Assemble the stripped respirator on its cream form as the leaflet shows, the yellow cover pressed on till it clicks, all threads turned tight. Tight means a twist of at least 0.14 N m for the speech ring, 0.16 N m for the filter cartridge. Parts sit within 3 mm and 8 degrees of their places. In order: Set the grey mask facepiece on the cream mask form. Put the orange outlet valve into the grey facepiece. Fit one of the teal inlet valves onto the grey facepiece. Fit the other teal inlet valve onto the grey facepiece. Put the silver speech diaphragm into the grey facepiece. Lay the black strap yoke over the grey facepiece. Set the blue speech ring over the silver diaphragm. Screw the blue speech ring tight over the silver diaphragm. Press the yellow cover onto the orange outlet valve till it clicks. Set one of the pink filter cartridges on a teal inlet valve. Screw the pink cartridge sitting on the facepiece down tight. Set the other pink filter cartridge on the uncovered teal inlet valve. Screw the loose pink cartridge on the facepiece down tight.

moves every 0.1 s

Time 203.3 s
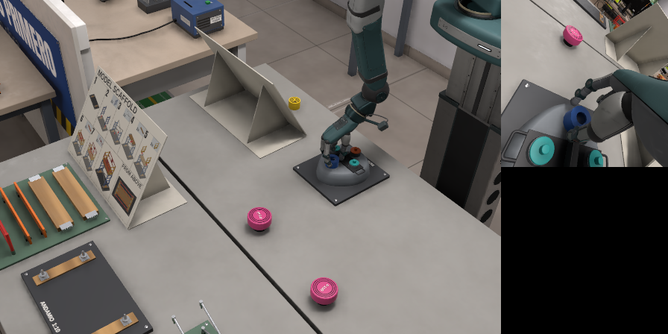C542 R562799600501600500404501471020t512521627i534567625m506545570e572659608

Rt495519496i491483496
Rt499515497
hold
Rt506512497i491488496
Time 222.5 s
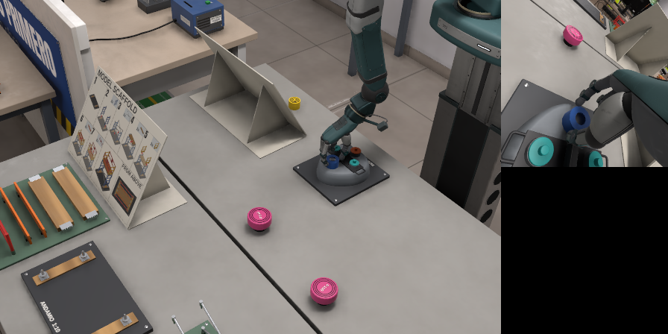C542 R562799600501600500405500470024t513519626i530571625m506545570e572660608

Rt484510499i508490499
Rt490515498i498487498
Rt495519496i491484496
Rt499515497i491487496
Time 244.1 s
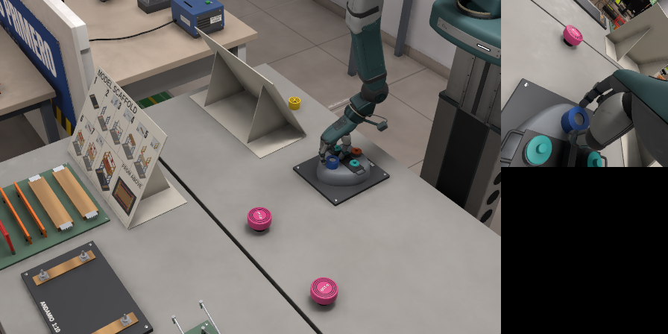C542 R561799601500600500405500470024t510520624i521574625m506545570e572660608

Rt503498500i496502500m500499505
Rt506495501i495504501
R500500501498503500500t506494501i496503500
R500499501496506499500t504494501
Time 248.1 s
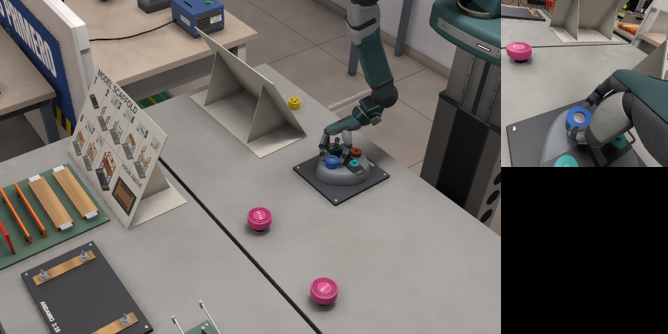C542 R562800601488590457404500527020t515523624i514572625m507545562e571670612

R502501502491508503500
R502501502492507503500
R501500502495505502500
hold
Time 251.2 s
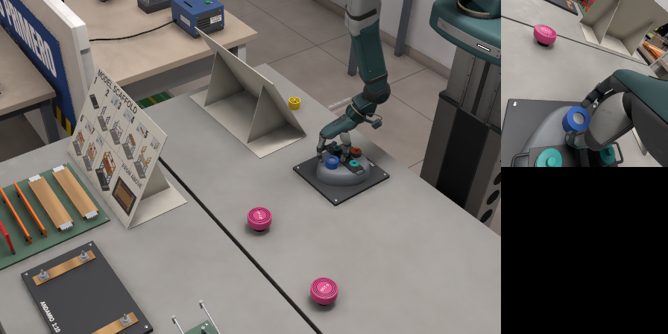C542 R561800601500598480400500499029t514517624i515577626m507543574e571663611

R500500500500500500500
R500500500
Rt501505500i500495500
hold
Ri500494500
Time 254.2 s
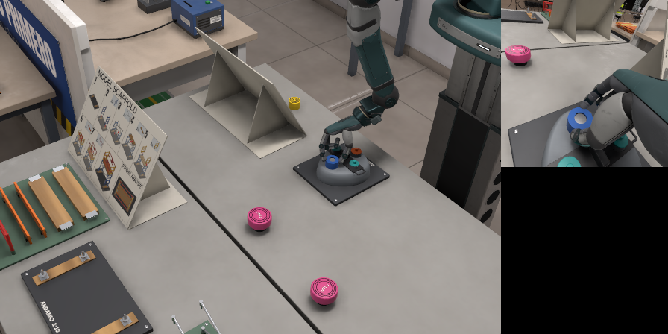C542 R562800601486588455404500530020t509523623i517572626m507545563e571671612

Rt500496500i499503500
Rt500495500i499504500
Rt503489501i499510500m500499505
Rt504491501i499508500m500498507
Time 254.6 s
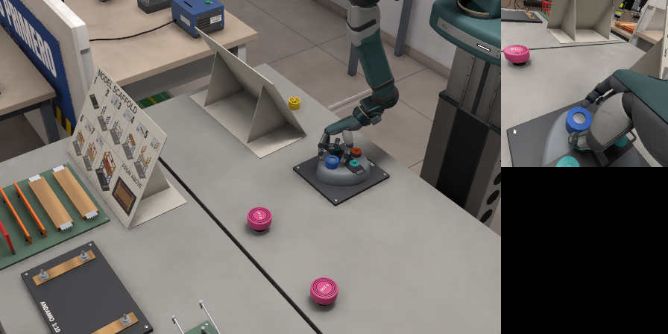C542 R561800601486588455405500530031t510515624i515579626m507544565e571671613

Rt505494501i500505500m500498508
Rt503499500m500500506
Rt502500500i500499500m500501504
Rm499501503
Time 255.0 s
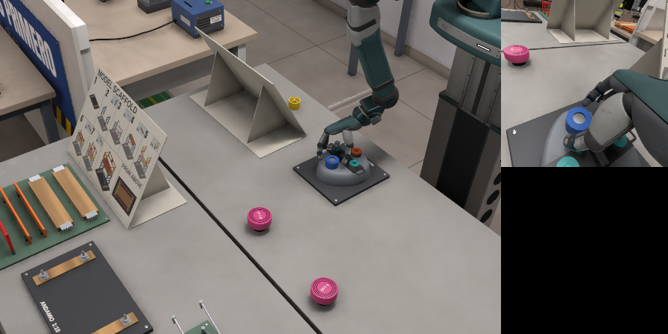C542 R561800602486588455405500530035t514512624i515581626m506543573e571671613

Rt501500500
R500498500m500500501
R500489501
R498481504500501500500
R495479515500505500500
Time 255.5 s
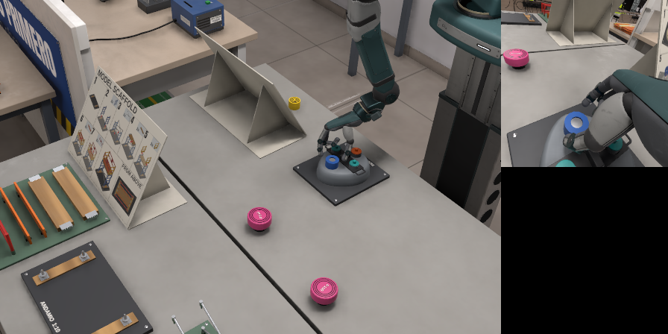C542 R561795602485588455405500531035t515512624i515581626m506543574e570667613

R491483528501508499500
R488492539501511499500
R486501546501513499500
R486503549501514499500
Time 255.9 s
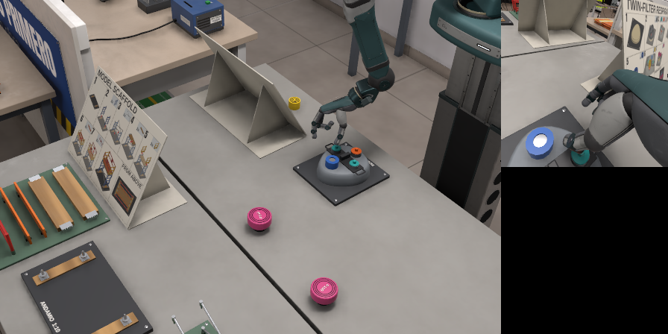C542 R556791618480589459411501545035t515512624i515581626m506543574e568662627

R488503550501514499500
R489503551501513500500
R490504552501513500500
R490506552501513500500
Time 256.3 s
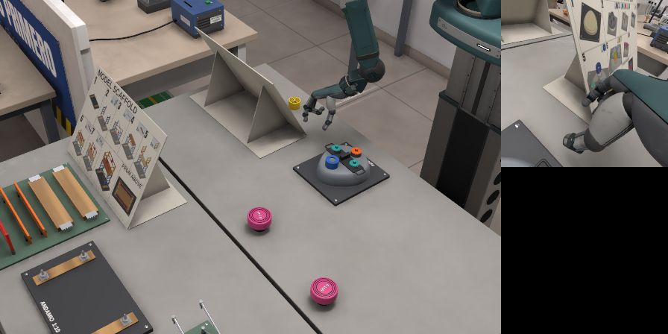C542 R550793639472589465422501563035t515512624i515581626m506543574e569662645

R490508551501512500500
R491509551501512500500
R492510551501512500500
R492510551500512501500
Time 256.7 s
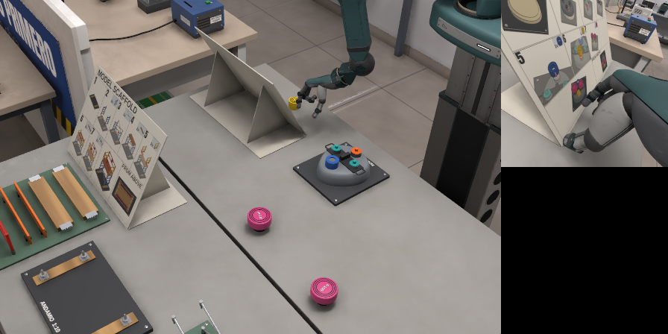C542 R546797661466589471435500576035t515512624i515581626m506543574e572664661

R492508551500512501500
R493504551500511501500
R494501550500510501500
R494502544500509501500
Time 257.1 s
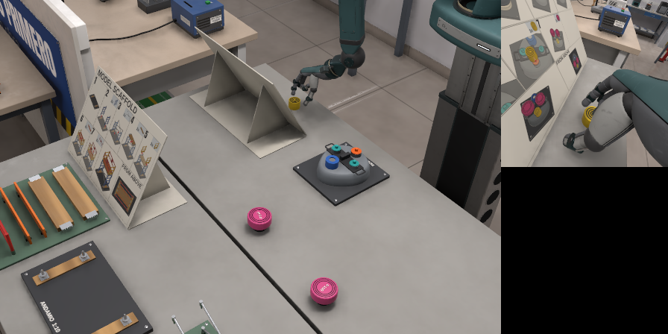C542 R541799683460589476449500586035t515512624i515581626m506543574e578666673

R495506537500508501500
R498512526500505500500
R500515514500503500500
R501510506
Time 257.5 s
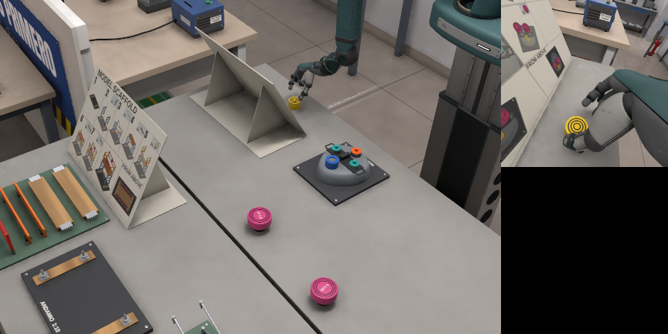C542 R540804694458588479456501590035t515512624i515581626m506543574e581671679

R500503503
hold
hold
R500505500
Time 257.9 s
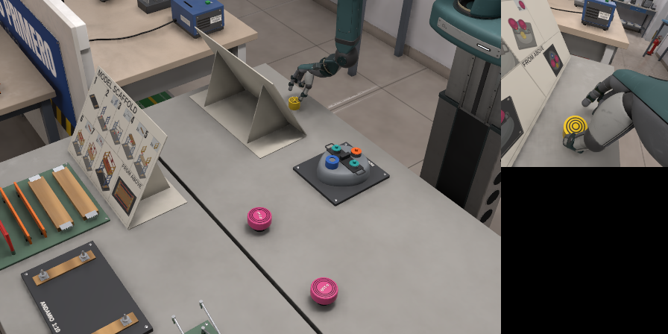C542 R540805695458588479456500590035t515512624i515581626m506543574e581672679

R500511500501499500500
R500513500
R500514500
R500512500
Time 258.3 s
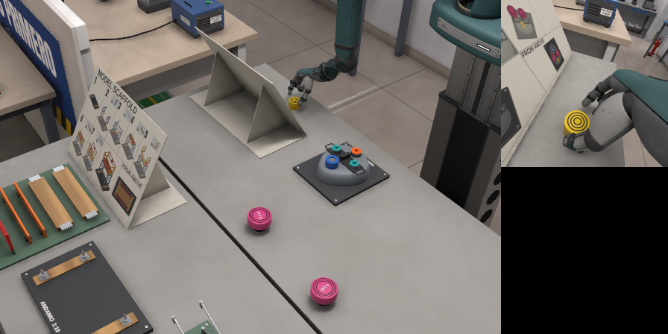C542 R539810695458588480455500590035t515512624i515581626m506543574e581678679

R500510500
R501506500
hold
hold
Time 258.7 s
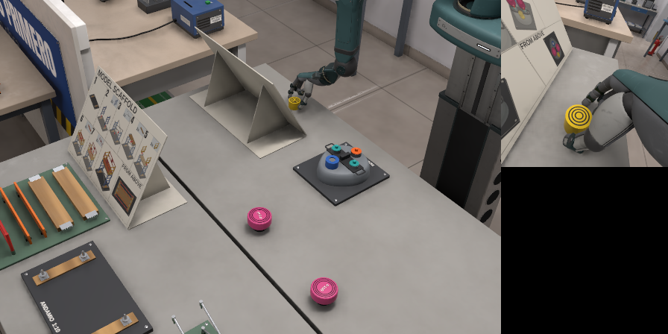C542 R540813695458588480455500590035t515512624i515581626m506543574e581681679

hold
Rt500505500i500495500
hold
Rt500505500i500495500
Rt500504500i500494500
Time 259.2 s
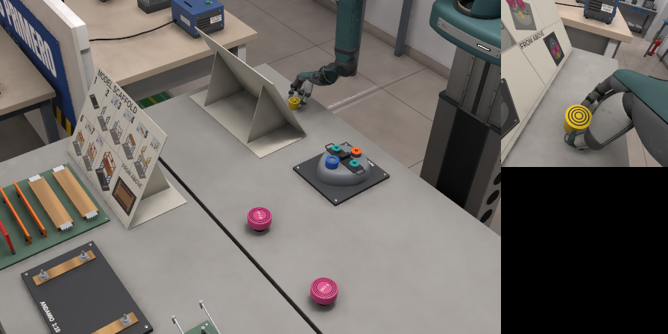C542 R540813695458588480455499590028t515517624i515576626m506543574e581680679

Rt500504500i500494500
Rt500504500i500494500
Rt500504500i500494500
Rt501507499i501491498
Rt502523495i503477493m500500497
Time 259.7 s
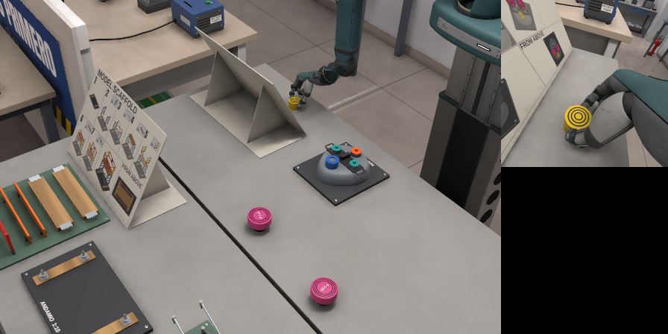C542 R540813695458588480455499590023t515519625i515571626m507543574e581680679

Rt504537487i506465485
Rt504541484i506463483m500500497
Rt504542483i507461482m500500497
Rm500500497
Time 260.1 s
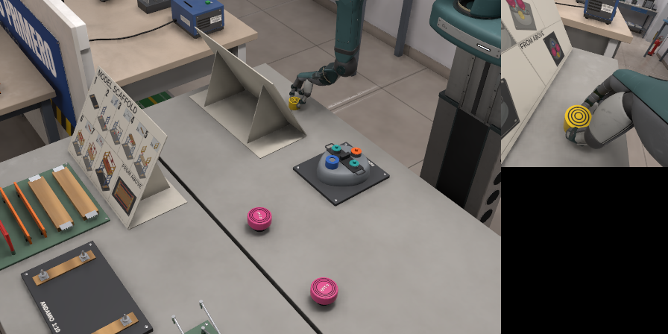C542 R540813695458588480455499590020t516521624i515569625m507543571e581680679

Rt504540484m500500497
Rm500500497
R500495499
R501487498m500500497
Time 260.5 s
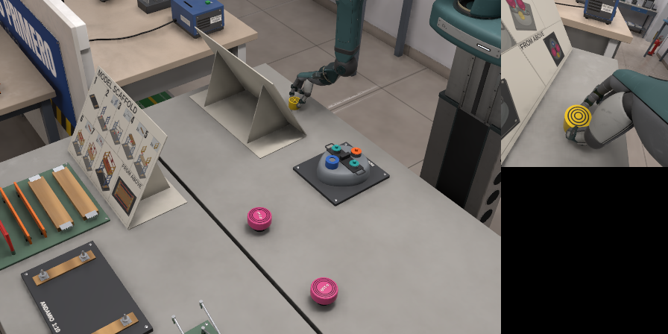C542 R540812695458588480455500590020t516521624i516569625m507544567e581680679

R505481492501498500500
R510481480501496499500
R515486467501494499500m500501498
R519494457501491499500
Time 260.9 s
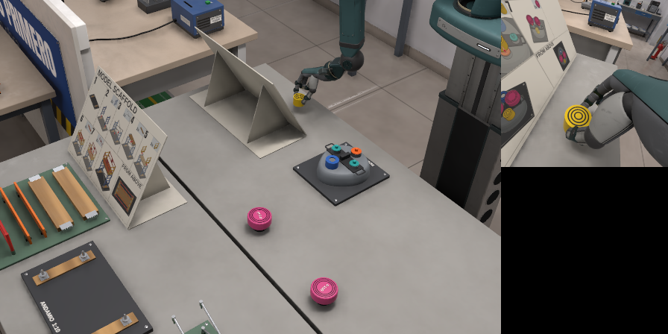C542 R543805689459589479452499588020t516521624i516569625m507544565e579672676

R521496452502490499500
R522492450501490499500
R522486451500489499500
R522484451500489499500
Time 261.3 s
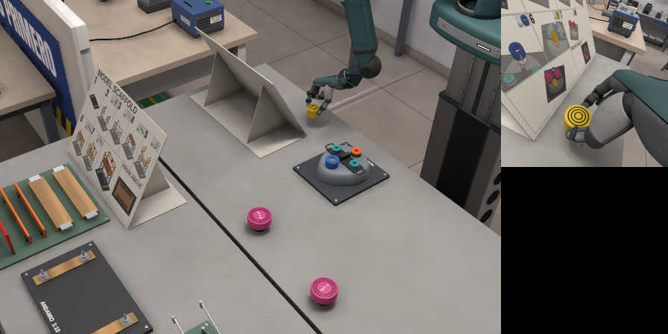C542 R553802669464590475439498580021t516521624i516569625m507545563e574670667

R523485451500489500500
R524488450500488500500
R524490450499488500500
R525490450499487500500
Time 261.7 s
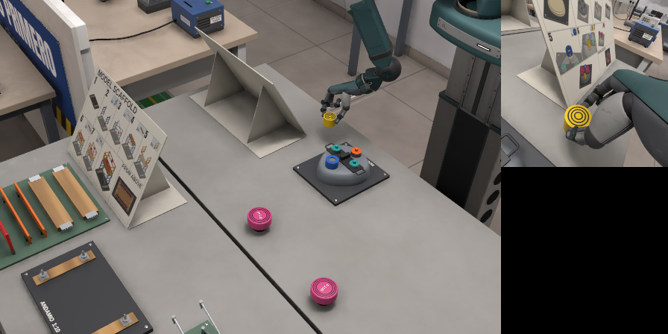C542 R565795645470590470425498566021t516521624i516569625m507545563e570669653

R525488452498487500500
R524485453498487500500
R522485455497487500500
R520488459497488500500
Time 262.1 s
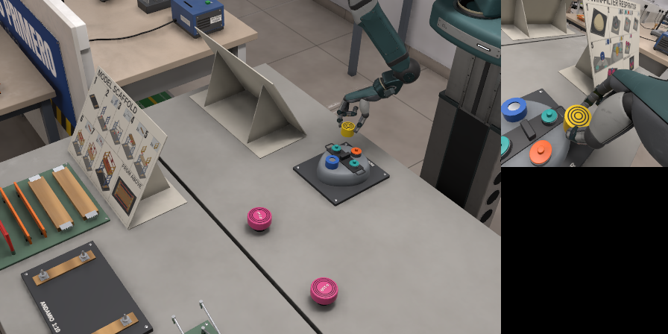C542 R576789625477590462413499550021t516521624i516569625m507545563e568668634

R515497468497490500500
R510508478498493500500
R505511488499496501500
R502506495
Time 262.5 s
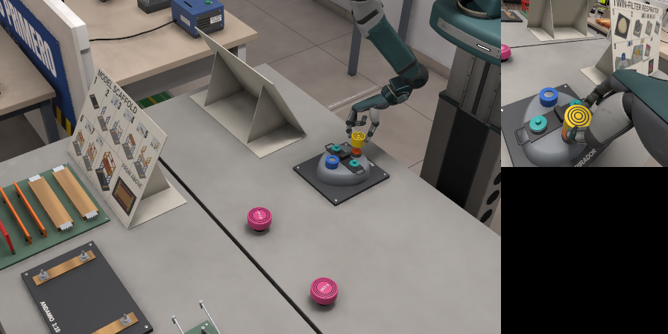C542 R581790615481589458408500540021t516521624i516569625m507545563e569673622

hold
hold
hold
R499506500
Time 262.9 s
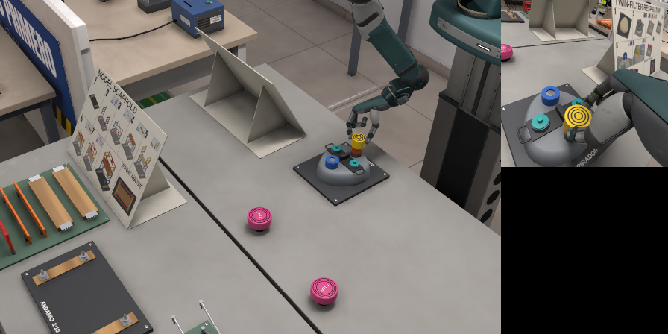C542 R581791615481588457408500540021t516521624i516569625m507545563e569673622

R499511499
R499513499
R500513500
R500512500
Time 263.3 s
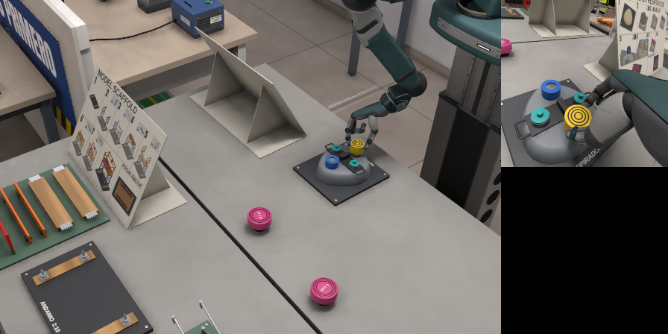C542 R581796615481588457408500540021t516521624i516569625m507545563e569678622

R500511500
R500509500500500499500
R500506500
R500505500
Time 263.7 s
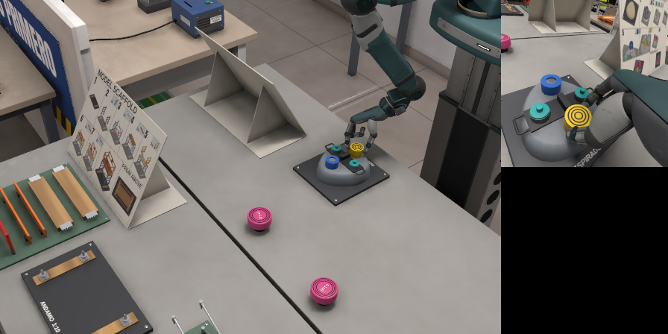C542 R581800615482588457408500540021t516522624i516569625m507545563e570681622

R500506500
R500506500500500500500
hold
hold
R500506500
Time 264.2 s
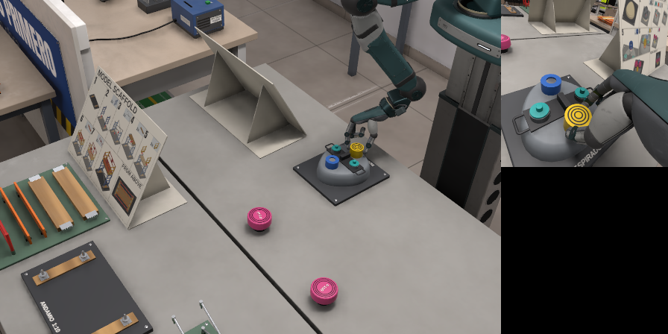C542 R581800615481588457408500540021t517522624i516570625m507545563e570682622

R500509500
R500511500
R499500500500500500500
hold
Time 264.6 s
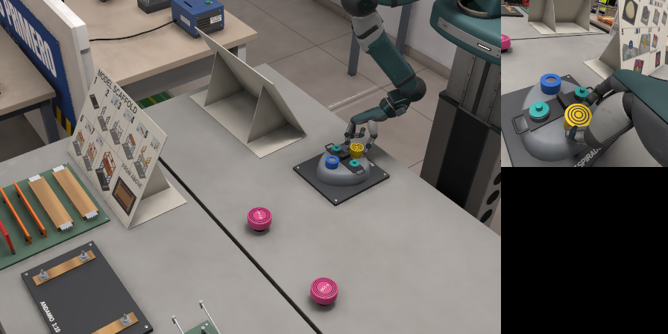C542 R581800615481588457408500540020t517522624i516570625m507545563e570682622

hold
hold
hold
hold
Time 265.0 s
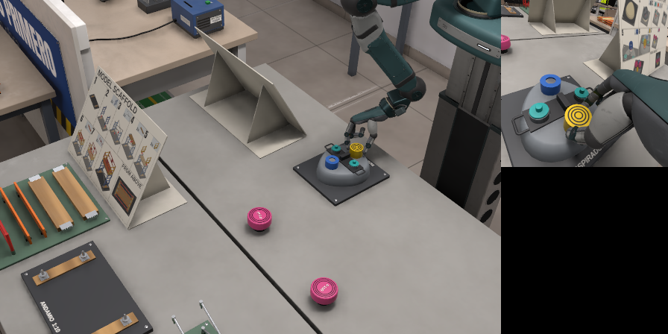C542 R581800615481588457408499540021t516522624i516569625m507545563e570682622

R500500500
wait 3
Rt503536487i505464484
Rt501517496i502482495
Rt500499500i500501500
R501501500500500499500t500498500i500503500
Rt500496500i500504500
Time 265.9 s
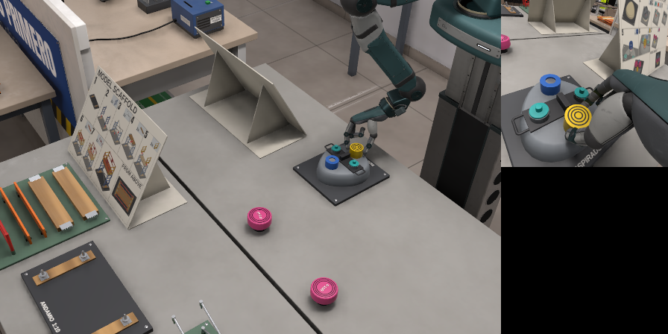C542 R581800615481588457408500540024t516519624i516572626m507545563e570682622

R500500500t500488500i500512500m500499504
Rt500478499i500526499m500499507
Rt499481500i499521500m500499507
Rt499489500i499511500m500500506
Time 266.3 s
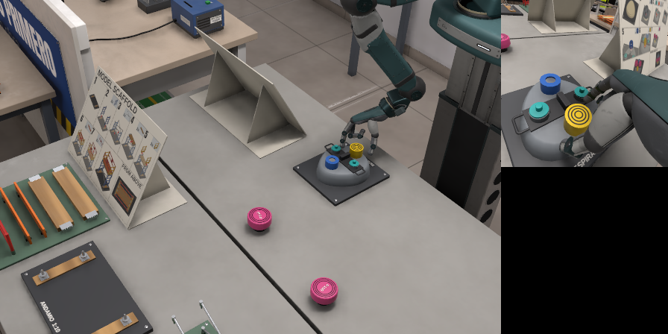C542 R581800615482588457408500540053t516501624i515594626m507543569e570682622

Ri500502500m500500504
Ri500501499m500500503
hold
hold
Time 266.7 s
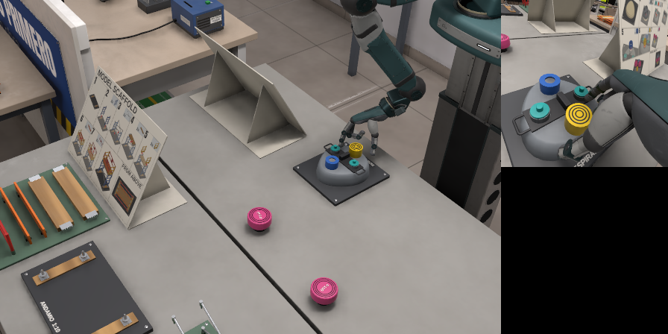C542 R581800615481588457408500540057t515498624i515595625m507543574e570682622

R500500499
R500499499
R499493497500499500500
R498484494501497501500
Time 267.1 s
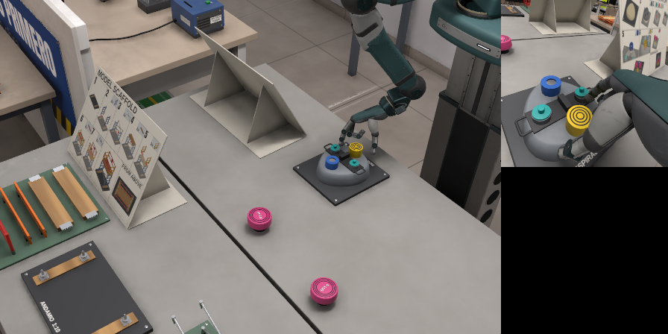C542 R581798614482588457408500539057t515498624i515595625m507543574e570680621

R494482485502492502500
R490487473504486503500
R486494462506481505500
R484502454507479506500i500499501
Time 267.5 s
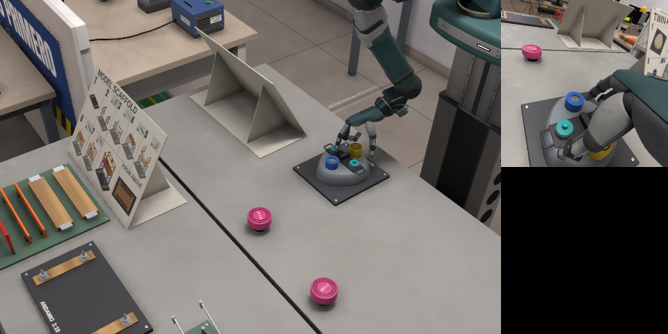C542 R576793601486591460402492517057t515498624i515596625m507543574e571672611

R482506449507478507500
R483507447508477507500
R484505446509477507500
R484502446510478507500
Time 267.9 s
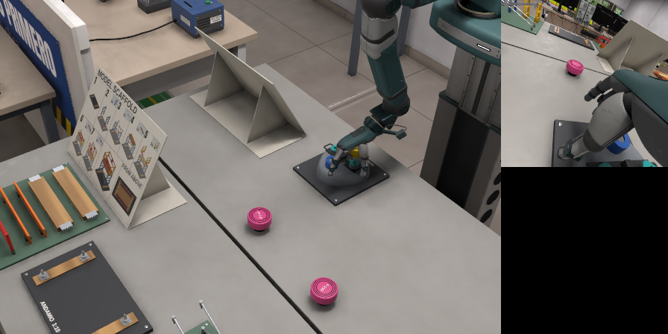C542 R568796579489594468404482481056t515498624i515595626m507543574e578669594

R485500446510478507500
R486500446511478508500
R486500445511478508500
R487501444511479508500
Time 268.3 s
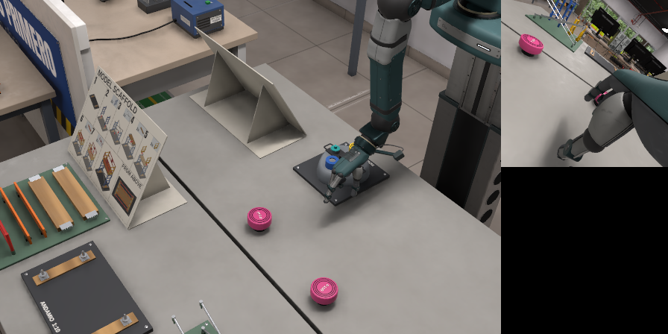C542 R562797555486597480418477447056t515498624i515595626m507543574e585665582

R487502443511479509500
R487503442511479509500
R488504442511479509500
R489505443511480510500
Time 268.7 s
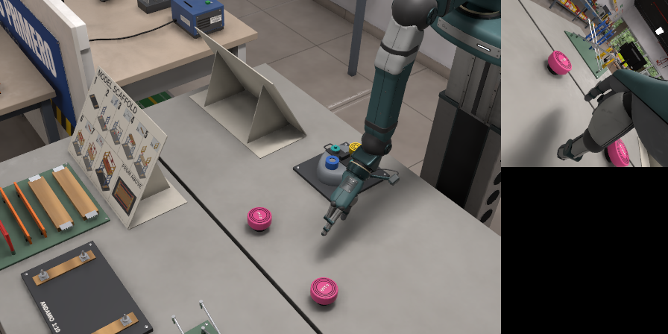C542 R555799531476597492443479420056t515498624i515595626m507543574e593666574

R490503444512480510500
R491500444512480510500
R492497445512480510500
R492494447511480510500
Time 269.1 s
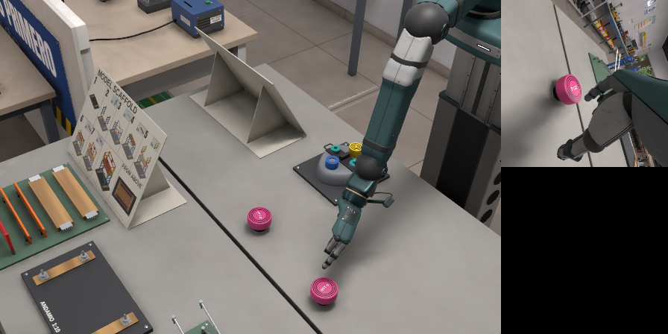C542 R551799509464593500469488406056t515498624i515595626m507543574e599672568

R493495451510482510500
R494499457509484509500
R496506468506488507500
R498513480503493504500
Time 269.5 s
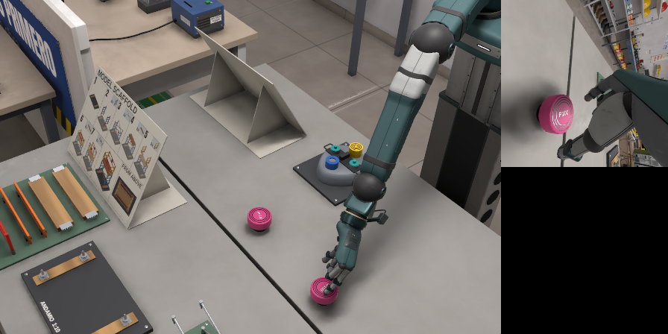C542 R547799490451587502495500400056t515498624i515595626m507543574e604684566

R500511490501497502500
R501505497
hold
hold
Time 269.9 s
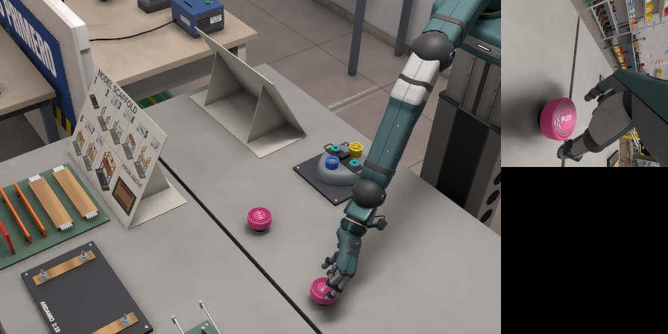C542 R547801489451587502497500400056t515498624i515595626m507543574e605690566

R500505500500499501500
R500510501
R500513501
R500513500
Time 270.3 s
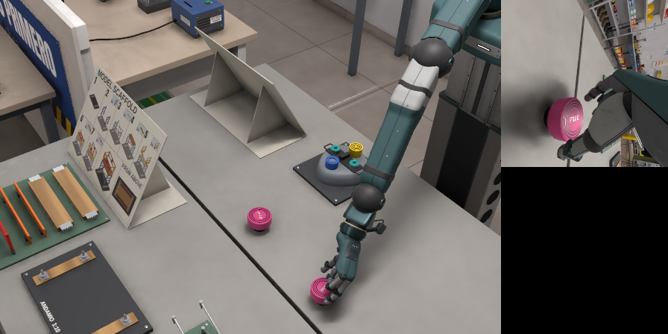C542 R547806489450586502498501400056t515498624i515595626m507543574e606695567

R500512500
R500510500
hold
R500502501
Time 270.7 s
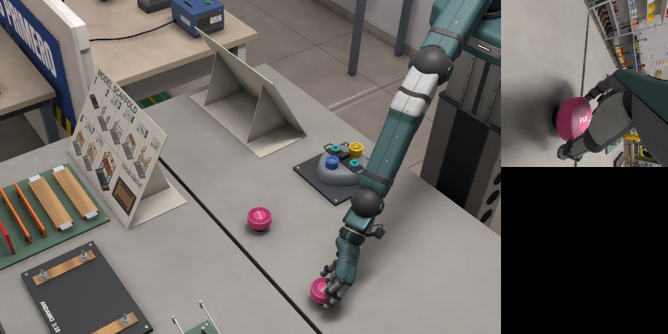C542 R547809489450587502498501400056t515498624i515595626m507543574e608701569

hold
hold
Rt500505500i500497500
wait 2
Rt500504500i500498500
Rt500504500i500498500
Rt500504500i500497500
Rt500504500
Rt500504500i500498500
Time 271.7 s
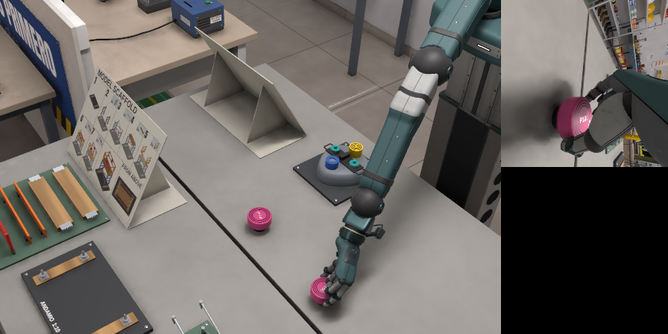C542 R547809489450586502498501400044t515507624i515589626m507543574e608701569

Rt500504500i500498500
Rt500504500i500498500
Rt500499500i500498500
Rt500502500i500499500
Rt500508500i500493500m500500498
Rt501515499i501487500m500500497
Rt501515499i501486500m500500497
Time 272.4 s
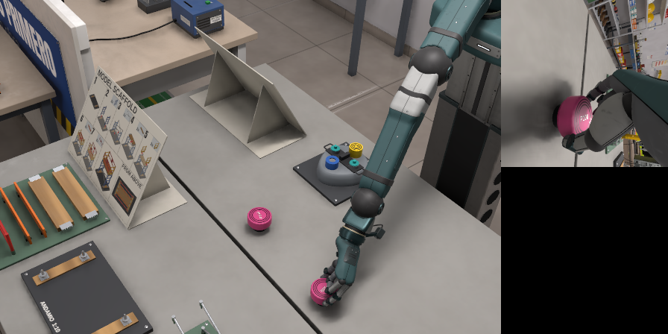C542 R547809489450586502498500400039t515511625i515587626m507543571e608701569

Rt501516498i501484499m500500497
Rm500500497
Rm500500497
Rm500500497
R500498500
R500492501m500500497
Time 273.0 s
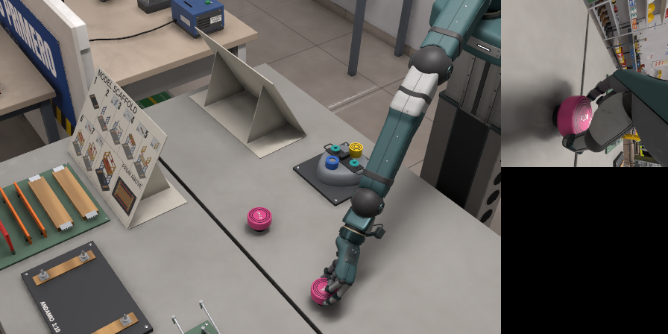C542 R547809489450586502498501400039t515511624i515586626m507543567e608701569

R500485504
R500483514500502499500
R501483526500503499500m500501498
R502489538500505498500
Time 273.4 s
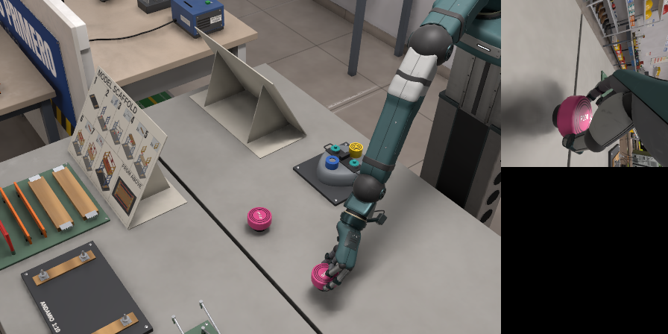C542 R548802497450587503494500400039t515511624i515586626m507544564e604685566

R502497547500507497500
R502500551500507498500
R503498552500507498500
R504493552500507498500
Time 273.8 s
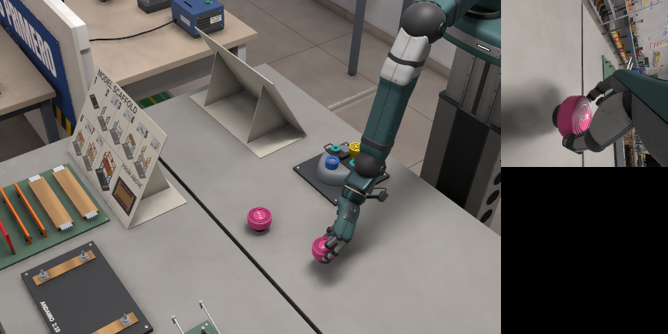C542 R550801519454588507484499401039t515511624i515586626m507544563e598672569

R505489551500507499500
R505487551499507499500
R505486551500507499500
R505487551500507499500
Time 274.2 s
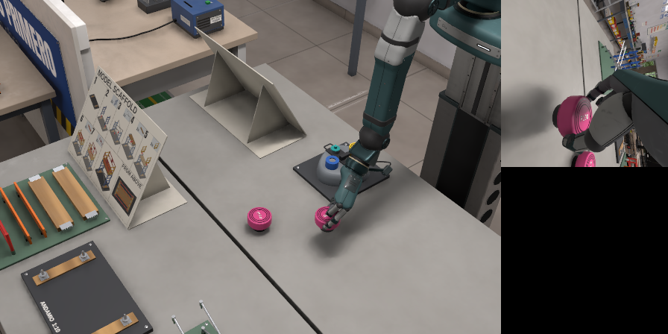C542 R553794541456589511474499404039t515511624i515586626m507544563e593661574

R505489551500508500500
R505490552500508500500
R506491552500508500500
R506491552500509500500
